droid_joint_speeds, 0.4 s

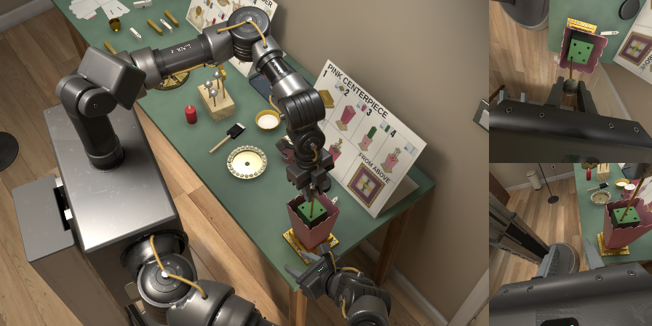R joints 86 53 -123 114 -22 27 -138, 374 -171 270, -26 78 -56, 95 31 0, 45. L joints 94 3 -100 95 -69 0 104, 485 -35 316, 4 -19 -98, 98 20 0, 26. Torso joints 930. Base. Camera 90 -694 1565, 18 54 -82, 92 -40 -6

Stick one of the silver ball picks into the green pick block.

[-0.04, -0.02, -0.01, -0.04, 0.02, 0.00, -0.04, 0.59, -0.24, -0.04, -0.16, -0.16, 0.16, -0.19, -0.16, 0.80, 0.020, 0.000, 0.000, 0.000]
